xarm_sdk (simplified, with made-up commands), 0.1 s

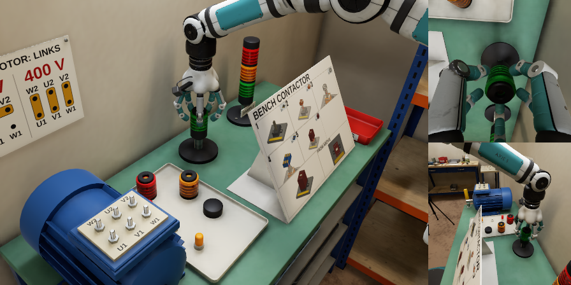R 776 -16 136, 0 -1 -100, 64 -77 0, 62, tips 0 -39 146, 38 -12 146, 23 32 146, -22 32 146, -37 -11 146. Camera 191 695 737, 48 -64 -61, -78 -62 4
arm.set_servo_cartesian([776.4, -15.6, 135.7, 179.8, 0.4, 39.7])
arm.set_gripper_position(334)
arm.move_thumb(0.0, -39.1, 146.3)
arm.move_index(37.5, -12.3, 146.4)
arm.move_middle(23.4, 31.6, 146.4)
arm.move_ring(-22.2, 31.8, 146.2)
arm.move_little(-37.3, -11.5, 146.4)

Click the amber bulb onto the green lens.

arm.set_servo_cartesian([776.8, -15.0, 149.3, 179.7, 0.3, 39.7])
arm.set_gripper_position(332)
arm.move_thumb(0.0, -38.9, 146.3)
arm.move_index(37.1, -11.7, 146.8)
arm.move_middle(23.1, 31.4, 146.9)
arm.move_ring(-21.9, 32.2, 145.5)
arm.move_little(-37.4, -11.8, 146.7)
